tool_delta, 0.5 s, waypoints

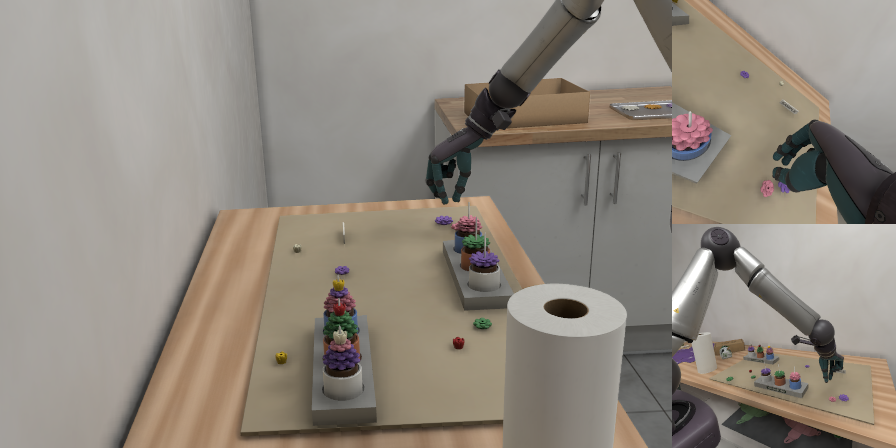R 202 483 1388, 0 100 0, -100 0 6, 8, tips 15 35 125, 24 57 127, 7 58 126, -10 40 66, -21 39 59. Base. Camera 575, -2 36 93, 100 5 0

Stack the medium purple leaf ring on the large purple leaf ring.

R441506549499500492538t500481499i499520498m500519499r500500500l500500500 B500500500
